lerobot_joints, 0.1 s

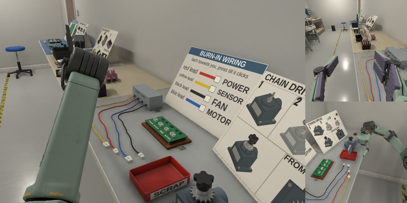R joints 55 87 -56 123 -44 51 -23, 568 236 1115, -7 96 -28, 100 6 -4, 83. Torso joints 573. Camera 578 -444 1296, 28 88 -39, 95 -30 0
{"j1.pos": 54.9, "j2.pos": 87.1, "j3.pos": -55.6, "j4.pos": 122.6, "j5.pos": -43.9, "j6.pos": 51.2, "j7.pos": -23.1, "grip.pos": 70, "t1.pos": 572.6}

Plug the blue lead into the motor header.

{"j1.pos": 54.6, "j2.pos": 97.2, "j3.pos": -51.1, "j4.pos": 118.3, "j5.pos": -52.1, "j6.pos": 64.7, "j7.pos": -20.1, "grip.pos": 36, "t1.pos": 573.4}
